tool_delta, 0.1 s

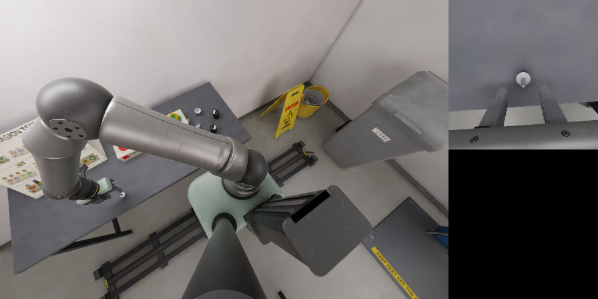R -483 678 62, 0 100 0, 85 0 53, 40. Base. Camera 755, 0 93 37, 100 0 0

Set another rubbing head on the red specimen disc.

R499500505500500500500 B500500500
